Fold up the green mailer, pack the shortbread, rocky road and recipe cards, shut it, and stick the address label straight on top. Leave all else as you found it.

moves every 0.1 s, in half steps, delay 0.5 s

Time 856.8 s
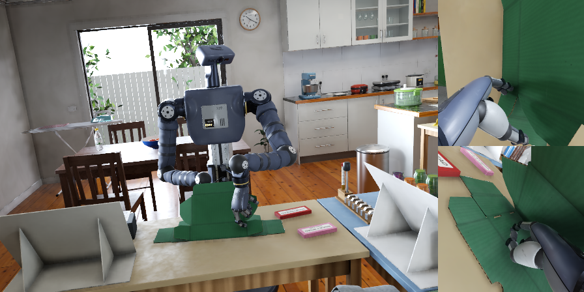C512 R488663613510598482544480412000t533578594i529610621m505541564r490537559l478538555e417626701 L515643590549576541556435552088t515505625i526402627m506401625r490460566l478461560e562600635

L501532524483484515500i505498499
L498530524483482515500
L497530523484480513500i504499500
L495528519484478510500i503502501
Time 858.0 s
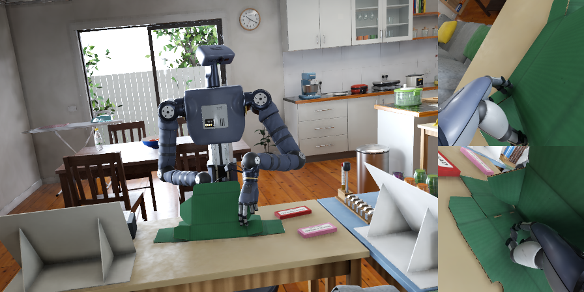C512 R488663613510598482544480412000t533578594i529610621m505541564r490537559l478538555e417626701 L514647597513596525540471587092t514505624i528397624m506400625r490460566l478461560e577611657

L512520497505536497500t499500500i500510502
L512522497503536500500i501511502
L514522496503536500500i502512502
L515520497503536500500
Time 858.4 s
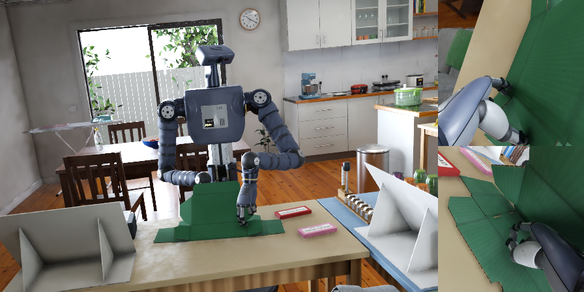C512 R488663613510598482544480412000t533578594i529610621m505541564r490537559l478538555e417626701 L515646595524592532554460574090t516505624i525397625m506402625r490460566l478461560e574608650

L512520497502536501500i503513502
L512522497502536504500
L515522497501534506500i504514502
L515522497501534508500
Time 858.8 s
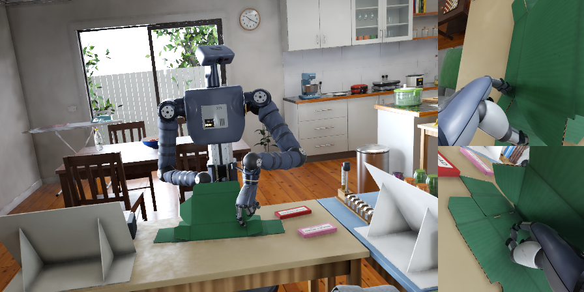C512 R488663613510598482544480412000t533578594i529610621m505541564r490537559l478538555e417626701 L516646592530593522573462557090t516505624i522398625m506402625r490460566l478461560e576605648

L514524496501534508500i505515503
L514524496500534510500
L512522497501532508500i505515503
L510520500503522503500i506515502
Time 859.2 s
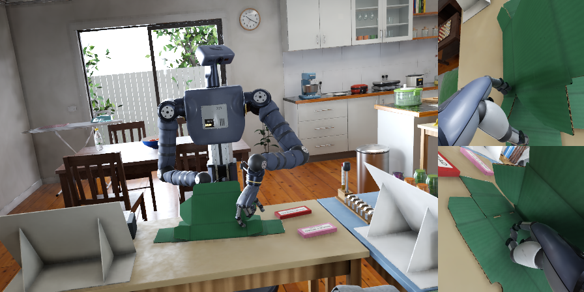C512 R488663613510598482544480412000t533578594i529610621m505541564r490537559l478538555e417626701 L518647590528595511587470539090t516505624i521399624m506402625r490460566l478461560e580603648

hold
L508518506504506495500i506515502
Ri497484505 Li507515502
hold
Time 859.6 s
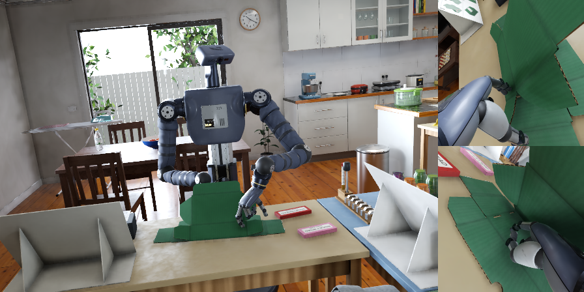C512 R488663613510598482544480412000t533578594i529610621m505541564r490537559l478538555e417626701 L519648588520598503595480522089t515505624i521400625m506402625r490460566l478461560e582603649

L509514505i507515502
L508496493i508515502
L506480477
L502476456504504495500
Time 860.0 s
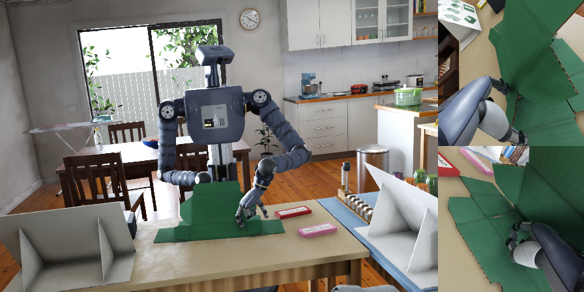C512 R488663613510598482544480412000t533578594i529610621m505541564r490537559l478538555e417626701 L518649587518598501597482517089t515505624i521401625m506402625r490460566l478461560e582602649

L501482442i503502500
L500494436i500496500
L503506438500500500500i498490499
Ri498484504 L517514444499496507500i496489499
L532518454497492513500i495491499
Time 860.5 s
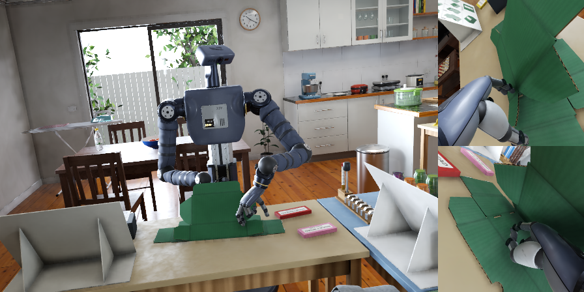C512 R488663613510598482544480413000t533578594i528610622m505541564r490537559l478538555e417626701 L519646585519598502597481516083t515505624i528412627m506402625r490460566l478461560e581601647

Ri498484504 L524514473497494510500i496495499
L510508490
Ri499484504
hold
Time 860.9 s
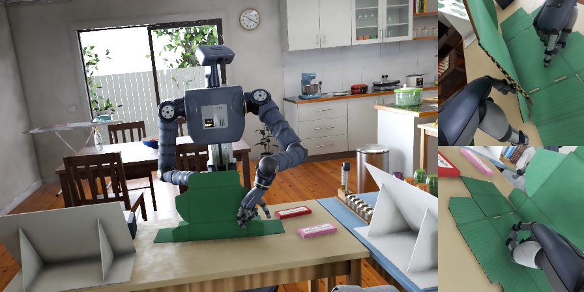C512 R488663613510598482544480413000t533578594i528610622m505541564r490537559l478538555e417626701 L519644573520598503597480515084t515505624i529411627m506402625r490460566l478461560e574597638

L500502497
Ri498484504
Lm500501500
Lt500502500i498498500m499514498
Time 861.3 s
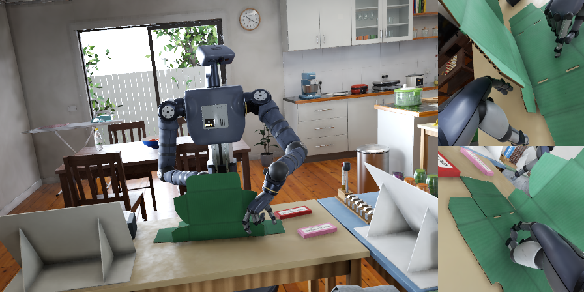C512 R488663613510598482544480413000t533578594i528610621m505541564r490537559l478538555e417626701 L524646567514599502597486519088t515505624i524402626m506402625r490460566l478461560e574597637

Lt500504499i495495499m498541483
Lt500506499i493494499m499548464
Lt500505499i494495499m501536455
Ri498484505 Li496498499m501515468
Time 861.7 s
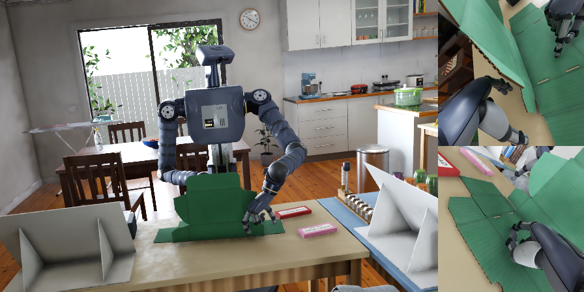C512 R488663613510598482544480412000t533578594i529610621m505541564r490537559l478538555e417626701 L524646567514599502597486519088t515505624i524402625m506402625r490460566l478461560e574597637

Lm501504485
Lm500501495
hold
Lm500500499e508492496
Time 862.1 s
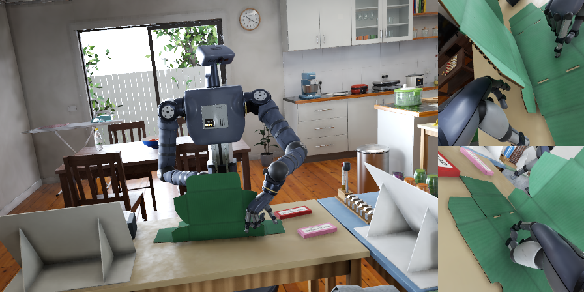C512 R488663613510598482544480412000t533578594i529610621m505541564r490537559l478538555e417626701 L523646567514599502597486519073t515510623i518395624m505448599r490460566l478461560e574597637

L500502497e520478491
Le527468486
Le527464486
Le525462484
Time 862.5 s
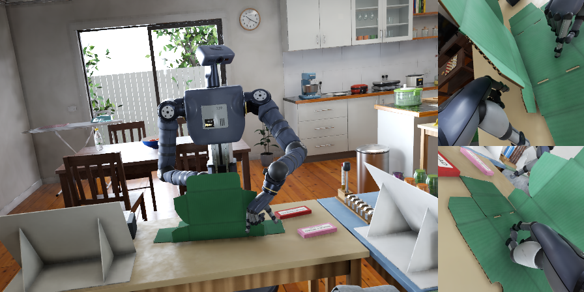C512 R488663613510598482544480412000t533578594i529610621m505541564r490537559l478538555e417626701 L523646567514599502597486519070t515512623i515398625m506457575r490460566l478461560e574597637

Ri498484504 Le521460483
Le517462485
Le514462486
Le513462484
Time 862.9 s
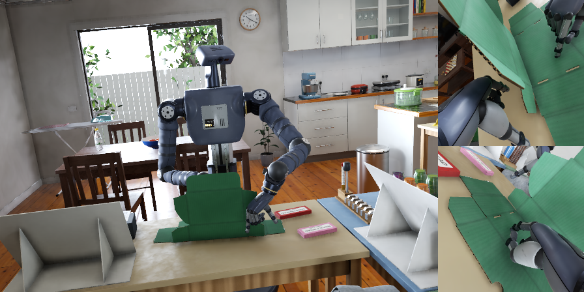C512 R488663613510598482544480412000t533578594i529610621m505541564r490537559l478538555e417626701 L523646567514599502597486519070t515512623i515398625m506456575r490460566l478461560e579591635

Le510466488
hold
hold
hold
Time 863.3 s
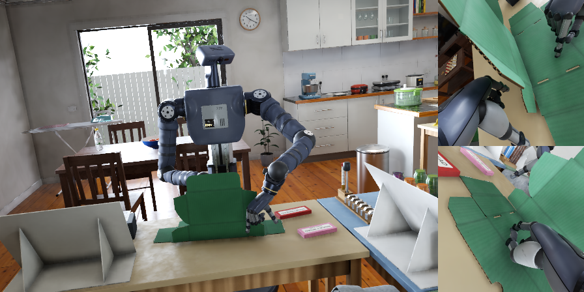C512 R488663613510598482544480412000t533578594i529610621m505541564r490537559l478538555e417626701 L523646567514599502597486519070t515512623i515398625m506456575r490460566l478461560e582584632

hold
L523504490499500504500t500493501i500508500
R495524503 L548506485498498509500t500489501i500512500
R495512503 L558508485498498512500t500487501i500512499
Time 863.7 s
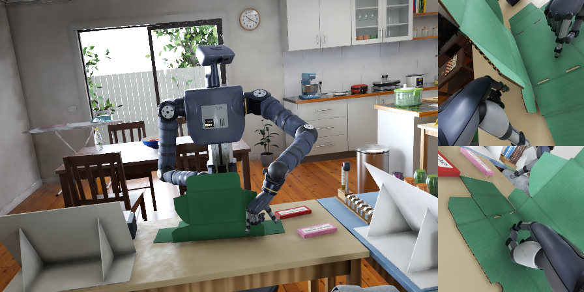C512 R488663613510598482544480412000t533578594i529610621m505541564r490537559l478538555e417626701 L523646567514599502597486519070t515512623i515398625m506456575r490460566l478461560e584578630

R495498503 L555508485498498512500t500489497i500512488
R495486503 L554506487498496509500t500489491i501513483
R496478502508498506500 L551504494498498509500t500487483
R492478491506484505500 L543502514497498510500i500502493
R489484478506470505500i501504500 L532504533497498510500t499498498i500501499m500500499r500500499e541500535
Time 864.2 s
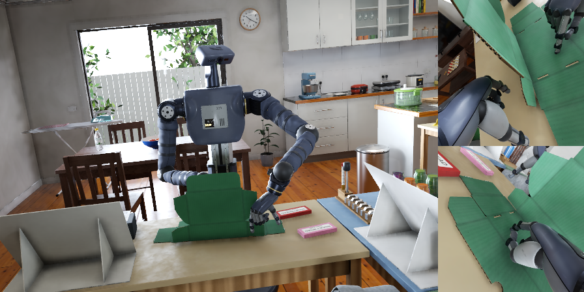C512 R488663613510598483544480412000t533578594i529610621m505541564r490537559l478538555e417626701 L530647565509600501598491520056t515503624i515408625m506456575r490460566l478461560e588579633

R486488473503464505500i502513497 L518504545498498509500t500495501i501506498m500500497r500500497l501499498
R484488472503462505500i502514496 L507502552499498507500t500499499i500501500m501500500r500501500l501500500
R486488473505462504500i501508497 L502500555499500507500t500495496i500502499m500500499r500500499l501500499
R486488473505464504500i500504498 L501500557499500507500t500501496i499496500m500500502r500500502l500500501
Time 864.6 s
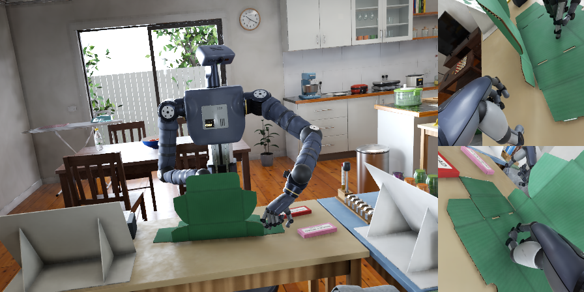C512 R487659614507599487546485413000t533578594i527595625m505541564r490537559l478538555e416625696 L541648563502600500598499522032t516487612i516423608m506456575r490460566l478461560e593580637

R486490473503464505500 L502504555501498506500
R486488473503464503500 L503506551499498504500m500500501r500500501
R486488473503462503500 L499512546499500504500
R486488473505462504500 L497518539
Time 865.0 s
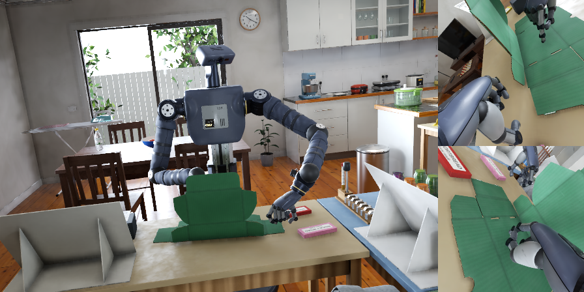C512 R484656608506599491569490428000t533578594i529607622m505541564r490537559l478538555e405620680 L545648573495600498597505523027t516483610i516425607m507457573r490460565l479461559e602580647

R487490474505464504500 L496524530500500503500
R488490473503464503500 L496526525e505502509
R488488473502464504500 L497528523
R489488476503466505500 L497524520
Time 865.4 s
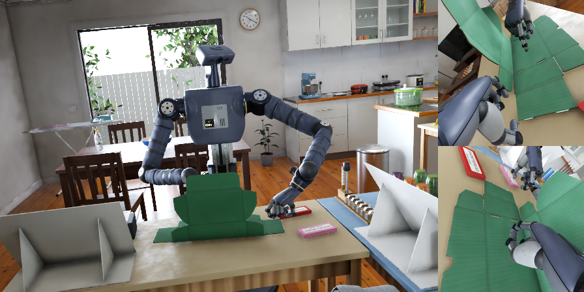C512 R481654603504600495585494447000t533578594i529610621m505541564r490537559l478538555e400615670 L545649584492600497597509524029t516483607i516422607m506457574r490460566l479461559e608579654

R493494487503478503500 L496516512
R497498495
L500500500
hold
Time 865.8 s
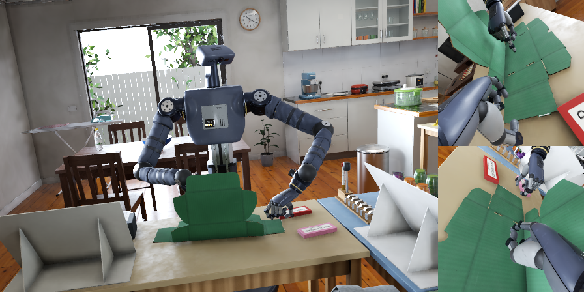C512 R478651596502600498597498476000t533578594i529610621m505541564r490537559l478538555e399607655 L544654591490599497597510524029t516484607i516422607m506456574r490460566l479461559e610580658

hold
hold
L499500502
L499498502
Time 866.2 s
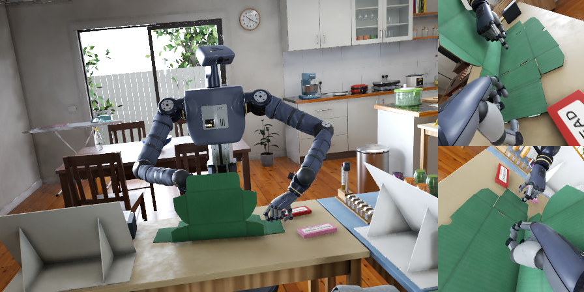C512 R477650593500600500599500490000t533578594i529610621m505541564r490537559l478538555e400605652 L543657593490599497597511524029t516484607i516422607m506456574r490460566l479461559e610580659

hold
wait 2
Rt500499502
Rt499485515i496499501m500500501r500500501
Rt493456530i491498502m500501505
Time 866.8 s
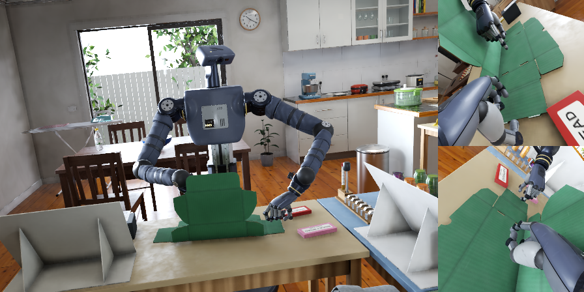C512 R477650593500600500599500489000t533578594i529610621m505541564r490537559l478538555e400605652 L543657594490599497597511524029t516484607i516422607m506456574r490460566l479461559e610580659

Rt487430528i491496503m501502507r500502505l501500502
Rt486433515i492496502m501501506r500501504
Rt488450500i494497501m501502505l501501504
Rt493474495r500500502l500501503
hold
Rt499496499r500501501
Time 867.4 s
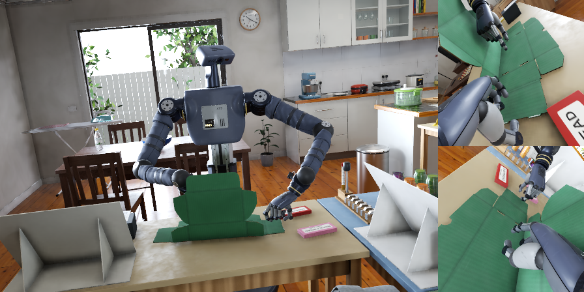C512 R477650594500600500599500489022t527538623i521609623m506541569r490538560l478538555e400605652 L543657594490599497597511524029t516484607i516422607m506456574r490460566l479461559e610580659

R500510500t500505501i500499500r500502502
R500526500t500510503i500494502r500502501l501501499
R500536503t500503501i500498501r500501501l501500500
R502536501i500497501
